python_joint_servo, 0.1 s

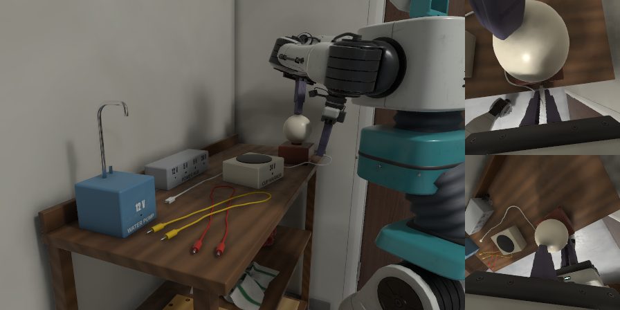R joints 105 8 -102 48 -49 95 -133, 523 -22 188, -28 29 -91, -16 -95 -25, 0. L joints 98 -10 -106 72 93 -82 120, 461 -84 42, 16 13 -98, 63 -78 0, 13. Torso joints 302. Base. Camera -415 737 314, 86 -45 -24, -47 -88 0
right.servo_j([1.833, 0.146, -1.780, 0.833, -0.849, 1.661, -2.322])
right.gripper.move(0.000)
left.servo_j([1.715, -0.182, -1.858, 1.252, 1.632, -1.424, 2.094])
left.gripper.move(0.013)
torso.move(0.302)
base.move(0.000, 0.000, 0.000)

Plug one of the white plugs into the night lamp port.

right.servo_j([1.816, 0.142, -1.787, 0.832, -0.855, 1.651, -2.328])
left.servo_j([1.710, -0.175, -1.859, 1.240, 1.630, -1.422, 2.076])
left.gripper.move(0.000)
